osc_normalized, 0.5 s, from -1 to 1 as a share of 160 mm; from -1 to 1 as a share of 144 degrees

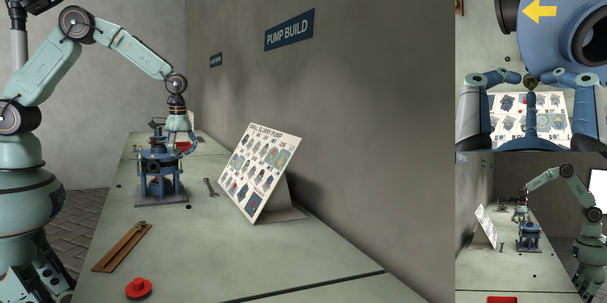R 519 -98 1021, 0 0 -100, 50 86 0, 35, tips 0 -26 133, 22 12 132, -22 13 133. Base. Camera 412 -1108 1258, 27 94 -22, 96 -27 1

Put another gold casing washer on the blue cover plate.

[-0.008, -0.009, 0.100, 0.000, 0.000, 0.000, 0.51, 0.000, 0.000, 0.000, 0.000, 0.000, 0.000, 0.000, 0.000, 0.000, 0.000, 0.000, 0.000]
